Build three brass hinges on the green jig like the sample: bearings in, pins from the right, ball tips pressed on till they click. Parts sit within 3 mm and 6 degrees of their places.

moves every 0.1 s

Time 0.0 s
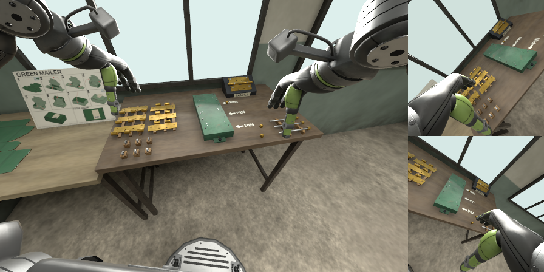C545 R545552321500600500509500600096t515488623i521606624m504606625r487607622l472604602e615525274 L445549336500600499491499400096t515512623i521394624m504394625r487393622l472396602e381535284 E505545

R500499499 L500499499
R500496499 L500496499
R501490499e500491500 L500490499e500491500
R501484498e501484500 L501484498e500484500
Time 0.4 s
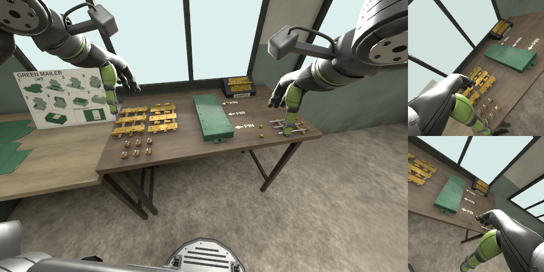C545 R545552321501600500509500600096t515488623i521606624m504606625r487607622l472604602e614526274 L445548336500600499491499400096t515512623i521394624m504394625r487393622l472396602e381536284 E505545

R500483498e501483500 L501483498e499483499
R500490499e500490500 L500489499e500489500
hold
hold
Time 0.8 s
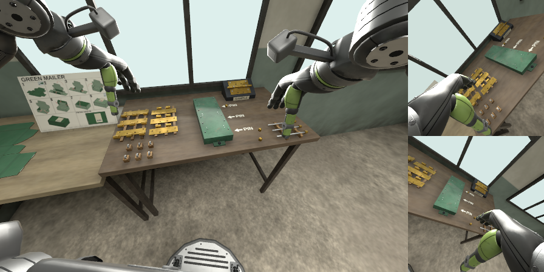C545 R545553321500600500509500600096t515488623i521606624m504606625r487607622l472604602e615525274 L445549336500600499491499400096t515512623i521394624m504394625r487393622l472396602e381535284 E505545

hold
hold
hold
B507498494
B519495485
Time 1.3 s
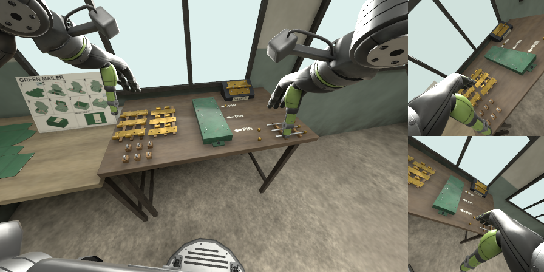C545 R545552322501600501509499600096t515488623i521606624m504606625r487607622l472604602e615525275 L445548337500600500491500400096t515512623i521394624m504394625r487393622l472396602e381535284 E505545

B532492474
B542489466
B549487460
B551486459
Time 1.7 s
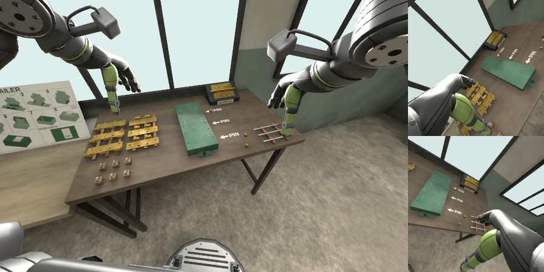C545 R545553322501600500509500600096t515488623i521606624m504606625r487607622l472604602e613525273 L445549337500600499491499400096t515512623i521394624m504394625r487393622l472396602e380535280 E505545

B549487460
B544489464
B535491471
B523494481
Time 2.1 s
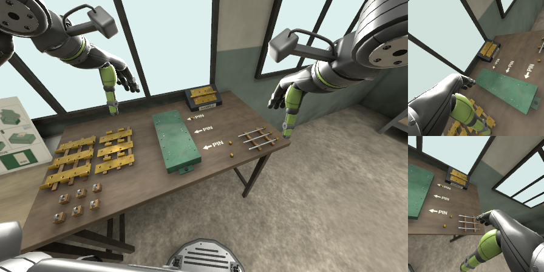C545 R545553321500600500509500600096t515488623i521606624m504606625r487607622l472604602e613525272 L445549335500600499491499400096t515512623i521394624m504394625r487393622l472396602e379535280 E505545

B510497492
L499498495
hold
hold
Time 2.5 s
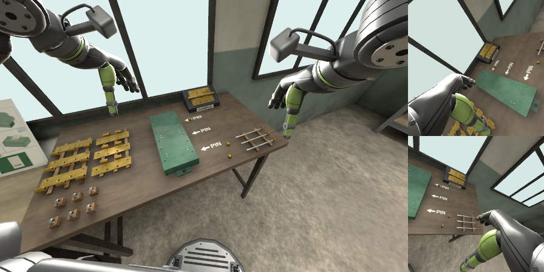C545 R545552321501600501509499600096t515488623i521606624m504606625r487607622l472604602e615525274 L445548336500600500491500400096t515512623i521394624m504394625r487393622l472396602e381535284 E505545

hold
hold
hold
hold
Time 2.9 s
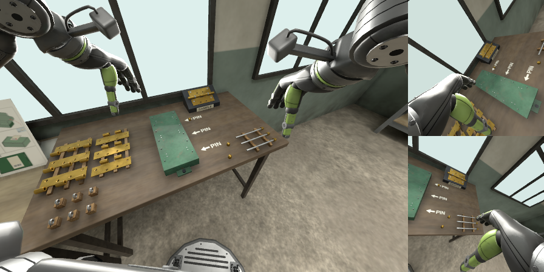C545 R545552321500600500509500600096t515488623i521606624m504606625r487607622l472604602e614525274 L445549336500600499491499400096t515512623i521394624m504394625r487393622l472396602e381535284 E505545

hold
hold
E501500
E517503
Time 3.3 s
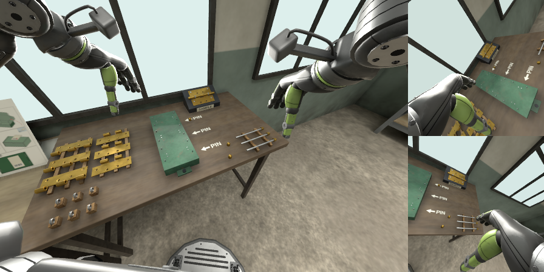C545 R546552321501600500509500600096t515488623i521606624m504606625r487607622l472604602e615525274 L445548337500600499491499400096t515512623i521394624m504394625r487393622l472396602e381535285 E506545

E545507
E577512
E599516
E601516
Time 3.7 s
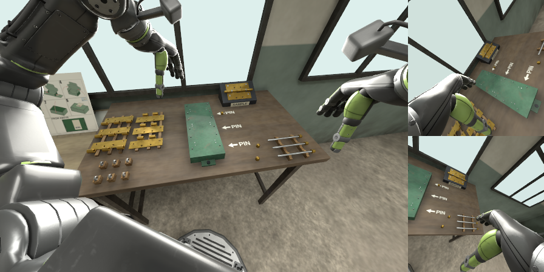C548 R571551303500600500540500592096t515488623i521606624m504606625r487607622l472604602e622524236 L481548349500600499460499408096t515512623i521394624m504394625r487393622l472396602e404534319 E524548

E583513
L500499499
hold
hold
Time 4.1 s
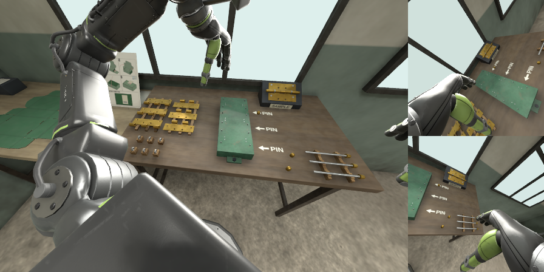C550 R585551285500600500559500581096t515488623i521606624m504606625r487607622l472604602e620523208 L508547350499600500441499420096t515512623i521394624m504394625r487393622l472396602e426534339 E537550

hold
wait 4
Li499500500m500510500r500504501
Li497500500m500534493r500524499l501512505
Li495500500m501555471r501558481l504543504
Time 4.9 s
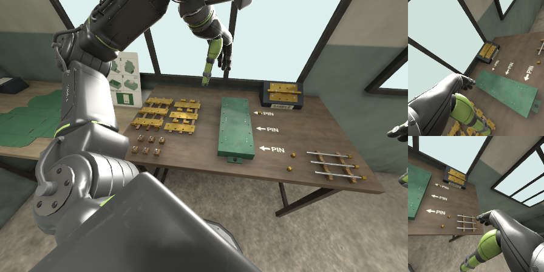C550 R586551285500600500560500580096t515488623i521606624m504606625r487607622l472604602e620523208 L508547350499600500440499420096t515512623i520394624m504408625r488401623l472398604e426534339 E537550

Li495500500m502549457r502559455l507563480
Lm502526462r503537450l506550456
Lr501511468l502522458
Lm500502493r501501489l500502477
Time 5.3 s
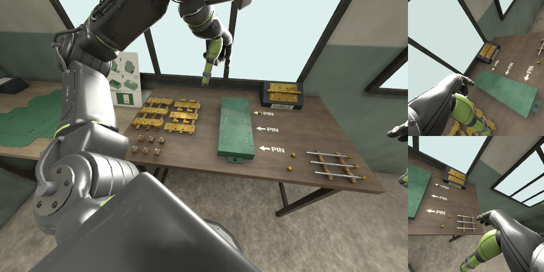C550 R586551285500600500560500580096t515488623i521606624m504606625r487607622l472604602e620523208 L508547350499600500440499420072t515512623i515395624m506456580r490460572l479463568e426534339 E537550

Lm500501495l500499492
Lm500500496r500499495
R503499497 L498502500501502500500t500497501i500502501l501499498
R511499490 L493509503502505501500r500500498
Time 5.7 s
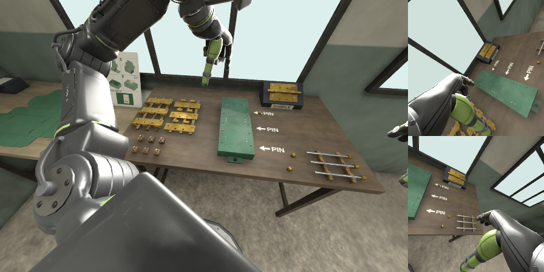C550 R586551284500600500560500580096t515488623i521606624m504606625r487607622l472604602e620524207 L508547350499600500439500421071t515512623i515395624m506456575r490460567l479462560e426534339 E537550

R520500483 L488516506504509502500r500500499
R529500476 L483523509506513502500
R534499472 L480528512507516502500
R536499470 L478529513507516503500
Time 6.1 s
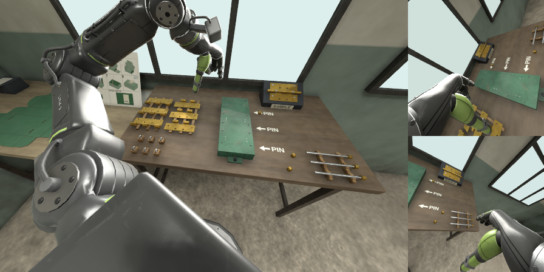C550 R598551276500600500560500580096t515488623i521606624m504606625r487607622l472604602e622530194 L501557355497600508426503433068t515510624i515397624m506456575r490460566l479461560e415542335 E537550

R536499470 L478529513507516503500
R536499472 L478530513507516502500
R532499475 L478530513507516502500
R524500480 L478530513507517503500
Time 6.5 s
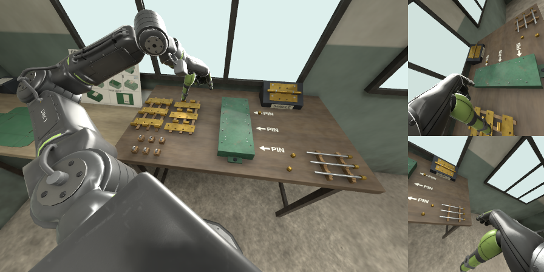C550 R613551264500600500560500580096t515488623i521606624m504606625r487607622l472604602e620538179 L492570361496598519412506453068t515510624i515397624m506456575r490460566l479461560e402548325 E537550

R515500487 L478530513507517503500
R507499495 L478530514507516503500
R502499499 L478530514506516503500
L478530514507517503500
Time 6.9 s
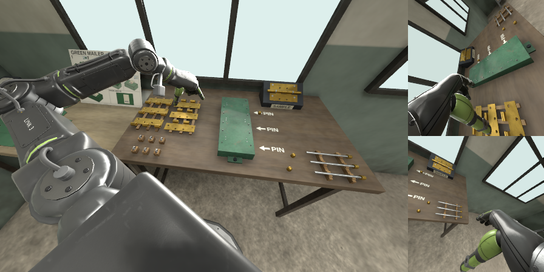C550 R617551261500600500560500580096t515488623i521606624m504606625r487607622l472604602e619540176 L482584368498596529403505477068t515510624i515397624m506456575r490460566l479461560e394551316 E537550

L478530514507517503500
L478530513507516503500
L479531513507516503500
L481536512506515502500e496503496
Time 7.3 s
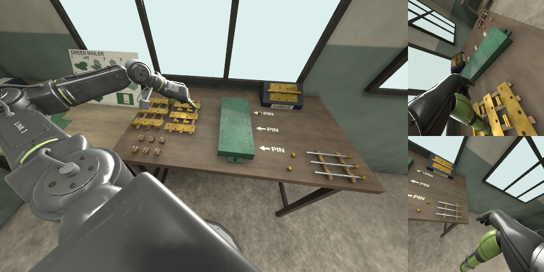C550 R617551261500600500560500580096t515488623i521606624m504606625r487607622l472604602e619540176 L473597374502592538400502501068t515510624i515397624m506456575r490460566l479461560e391551311 E537550

Re499497498 L486537509505512502500e499504499
L492531505
L498520502502502501500
L500511499
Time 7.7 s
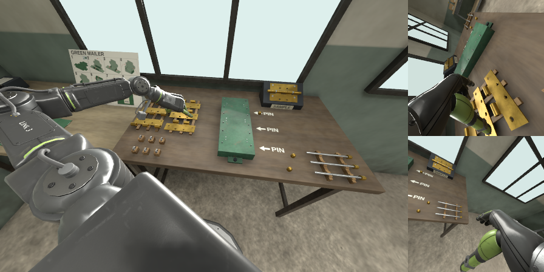C550 R617551261501600500560500580096t515488623i521606624m504606625r487607622l472604602e619539175 L469611376505591542401500512068t515510624i515397624m506456575r490460566l479461560e391552311 E537550

hold
hold
hold
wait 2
L501498500
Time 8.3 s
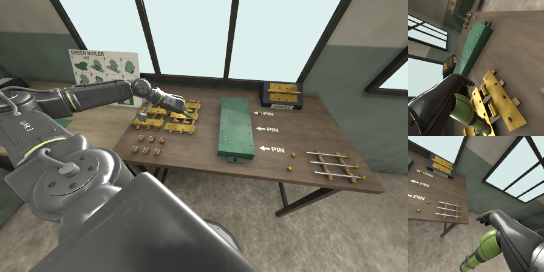C550 R617551261500600500560500580096t515488623i521606624m504606625r487607622l472604602e619539175 L469612376505591542401500512068t515510624i515397624m506456575r490460566l479461560e391552311 E537550

hold
hold
hold
L499508497500501499500
L498516495
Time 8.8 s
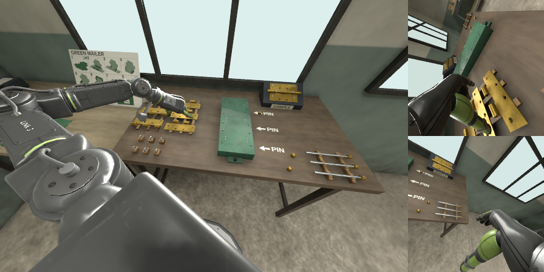C550 R617551261500600500560500580096t515488623i521606624m504606625r487607622l472604602e619539175 L469613376506590542401500513068t515510624i515397624m506456575r490460566l479461560e391552311 E537550

L498519496
L500517498
L501510499
L500503500
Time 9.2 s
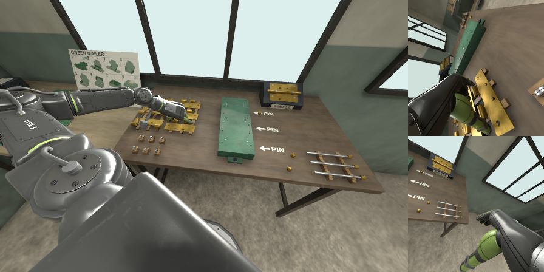C550 R617551261500600500560500580096t515488623i521606624m504606625r487607622l472604602e619539175 L469620375506591542401500513068t515510624i515397624m506456575r490460566l479461560e391552312 E537550

hold
Lt500494501i500505501
hold
Lt500495500i500506500
Lt500497500i500505500
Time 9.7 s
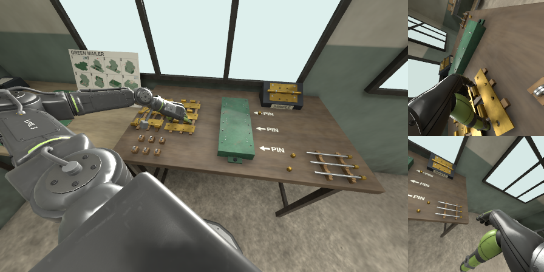C550 R617551261500600500560500580096t515488623i521606624m504606625r487607622l472604602e619539175 L469620375506591542401500513059t515504625i515402625m506456575r490460566l479461560e391552312 E537550

Lt500497500i500499500
Lt500496500i500498500
L500499499
Lt500501500i500501500
Lt500494501i500509502m500500498r500500499l500500499
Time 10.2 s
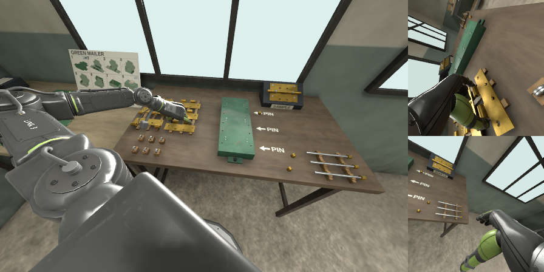C550 R617551261500600500560500580096t515488623i521606624m504606625r487607622l472604602e619539175 L469620375506590542401500513056t515501625i515402625m506456575r490460566l479461560e391552312 E537550

Lt500480501i501523502m500500497r500500497l500500497
Lt501467498i502534499m500500497
Lt501467497i502533498m500500497r500500497l501500497
Lt502466497m500500497r500500497l501499497
